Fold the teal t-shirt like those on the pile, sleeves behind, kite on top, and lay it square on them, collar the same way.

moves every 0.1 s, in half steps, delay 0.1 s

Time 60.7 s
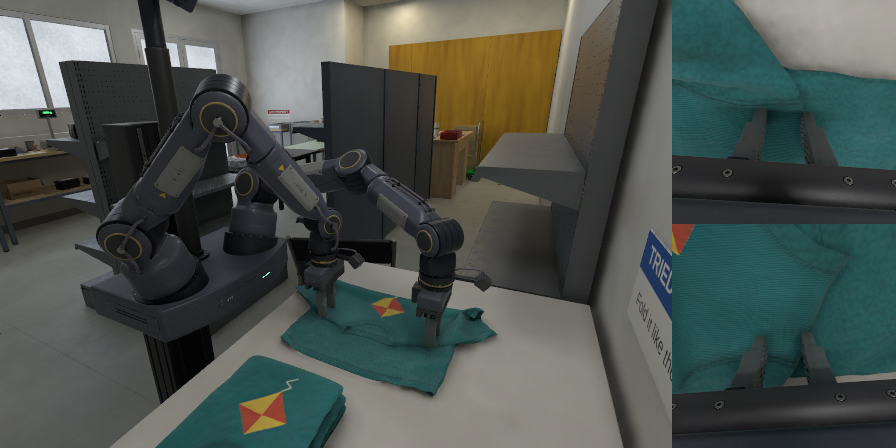C519 R491624440500600500453500412033e451504412 L548624410500600500453500412033e512546478

R497504501 L499504502
R497504501 L499504502
hold
hold
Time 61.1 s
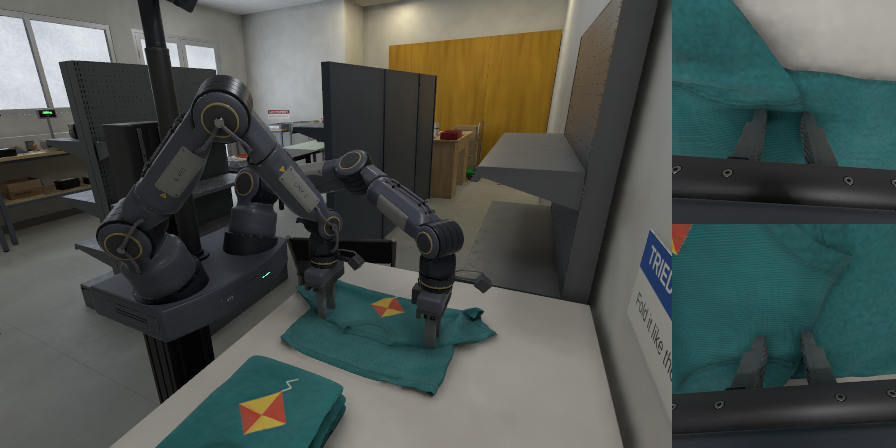C519 R491625440500600500453500412033e451504413 L548625410500600500453500412033e512546478

L497500501
R498500499499500502490 L497500501500500500490
R498502499499500502490 L497502501500500500490
R497502501500500500490 L497502501500500500490
hold
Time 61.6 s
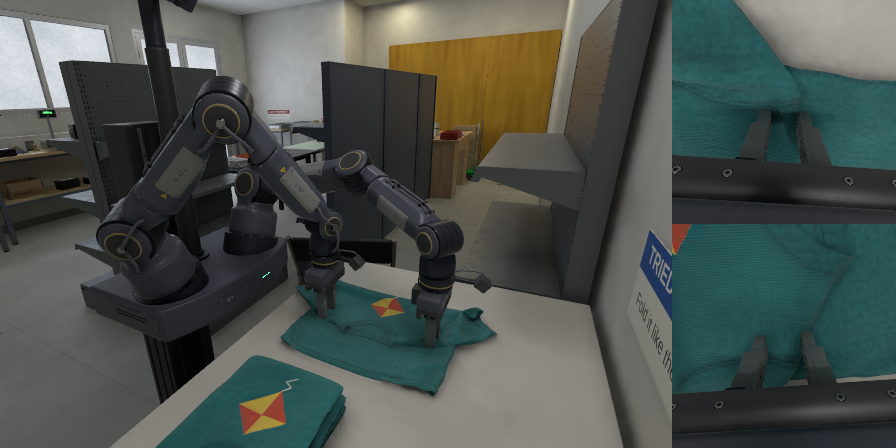C519 R491625440500600500453500412033e452504413 L548625411500600500453500412023e512546478

hold
R498502499 L497504501
hold
L497502501
R498502499500500500493 L498502499500500500493
hold
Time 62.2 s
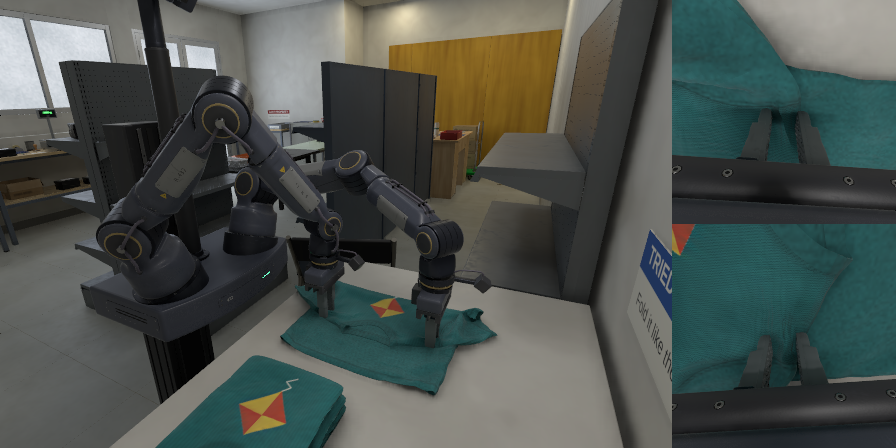C519 R491625440500600500453500412023e452504413 L548625411500600500453500412023e512546478

hold
R498504499498500499504 L497504501500500500504
R498502499
L497502501
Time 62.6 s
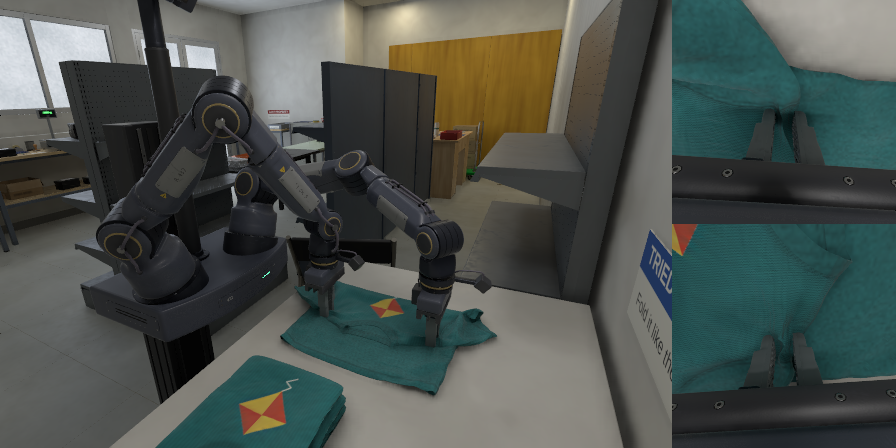C519 R491625440500600500453500412017e452504413 L548625411500600500453500411017e512547477

R498502499499500502491 L497502501500500500492
R497502501500500500491 L497502501500500500491
R497504501500500500491 L497502501500500500491
R498502499 L497502501500500500495
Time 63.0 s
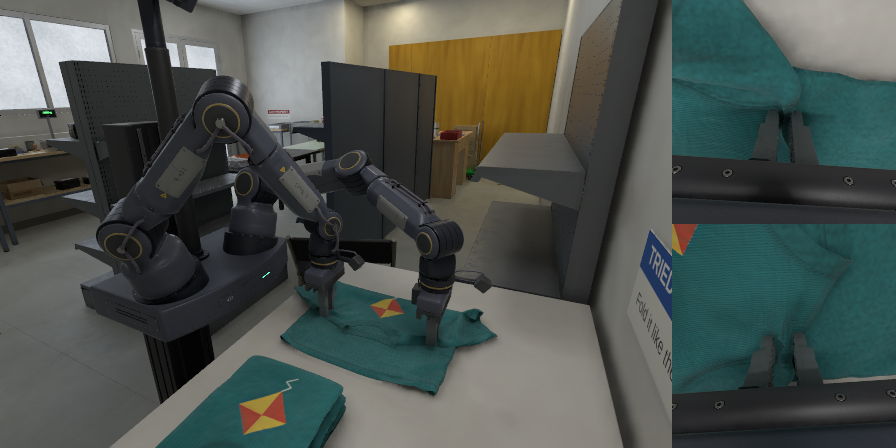C519 R491625440500600500453500412010e452504413 L548625411500600500454500411008e512546477

R498502499500500500495
L498504499
hold
L497502501
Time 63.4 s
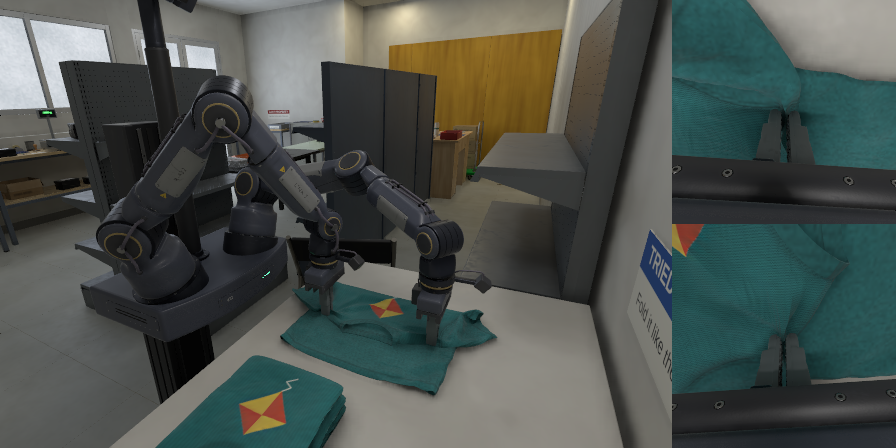C519 R491625440501600500453500412004e452504413 L548625411500600500454500411005e512547477

L497502501500500500490
R497504501
hold
hold
R498502499
hold
L498504499
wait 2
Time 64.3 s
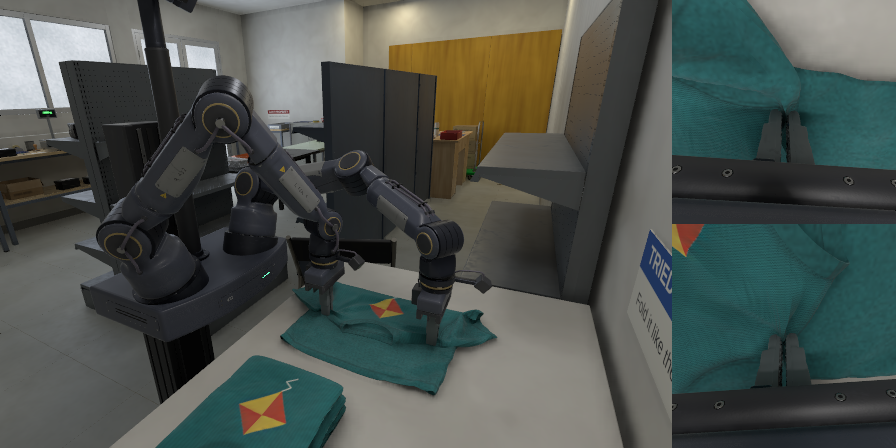C519 R491625440500600500453500412004e452504413 L548625411500600501454501411005e512547477

R497504501 L497502501
hold
hold
R498502499
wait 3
L498504499
hold
hold
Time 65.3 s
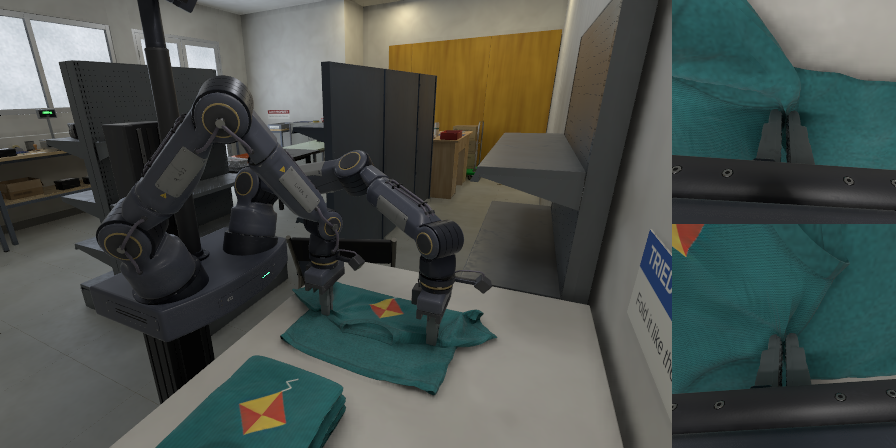C519 R491625440500600500453500412004e452504413 L548625411500600501454501411005e512547477

L497502501
R497504501
hold
R497502501
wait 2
L498504499
hold
L497502501
